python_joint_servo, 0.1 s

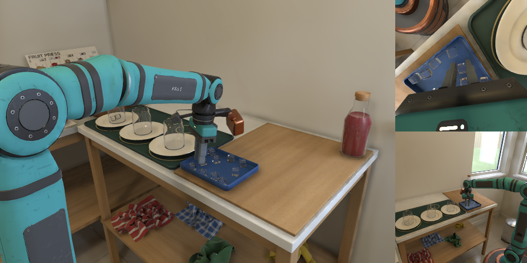R joints -6 -2 108 4 80 35, 604 72 44, -11 7 -99, 51 86 0, 21. Camera -60 -451 500, 72 57 -40, 61 -79 -4
arm.servo_j([-0.101, -0.028, 1.879, 0.077, 1.392, 0.616])
arm.gripper.move(0.021)

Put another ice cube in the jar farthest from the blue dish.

arm.servo_j([-0.154, -0.037, 1.831, 0.077, 1.448, 0.727])
arm.gripper.move(0.018)
